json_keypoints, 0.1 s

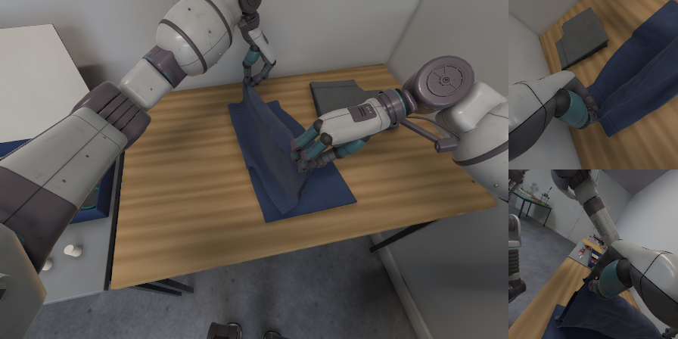R 465 -55 234, -17 40 -90, -31 84 44, 0, tips 21 54 151, 29 71 154, 6 68 153. L 836 143 138, -15 39 -91, -34 84 42, 0, tips 18 -55 151, 29 -69 155, 6 -69 155. Base. Head 10 58. Camera 184 12 646, 52 9 -85, 17 -98 0
{"right": {"points": [485.9, -103.4, 342.1, 468.5, -63.2, 229.9, 462.2, -46.4, 238.7], "thumb": [21.2, 53.8, 150.5], "index": [29.3, 71.0, 154.3], "middle": [6.1, 68.4, 152.9]}, "left": {"points": [853.8, 96.4, 247.2, 832.6, 151.8, 142.4, 839.4, 134.9, 134.1], "thumb": [17.6, -54.7, 150.6], "index": [28.6, -69.0, 154.6], "middle": [5.6, -69.3, 154.8]}, "base": [0.0, 0.0, 0.000], "head": [0.175, 1.020]}

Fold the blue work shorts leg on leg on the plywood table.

{"right": {"points": [474.8, -75.1, 359.4, 457.6, -35.9, 246.9, 451.3, -19.0, 255.5], "thumb": [25.7, 80.2, 137.3], "index": [28.8, 48.9, 145.1], "middle": [6.9, 61.1, 148.7]}, "left": {"points": [849.0, 111.9, 256.7, 828.1, 166.1, 151.3, 834.8, 149.1, 143.1], "thumb": [26.1, -82.2, 137.8], "index": [28.9, -44.9, 143.6], "middle": [6.8, -55.8, 148.3]}, "base": [0.0, 0.1, 0.000], "head": [0.174, 1.020]}
